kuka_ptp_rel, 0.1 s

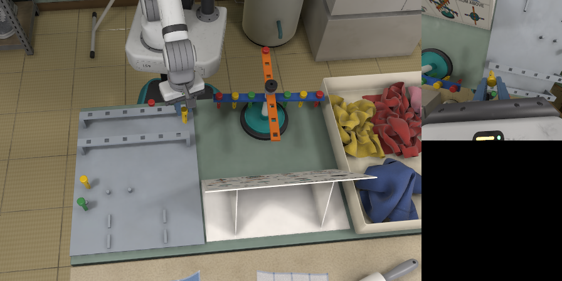R joints -20 11 108 0 61 -10, 488 157 205, 0 0 -100, 50 -86 0, 21. Torso joints 470. Camera 1157 313 1208, -50 -6 -87, -13 99 1

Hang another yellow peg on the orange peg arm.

PTP_REL {A1 -2.79, A2 -1.41, A3 0.57, A4 -0.01, A5 1.02, A6 0.56}
GRIP(0.0)
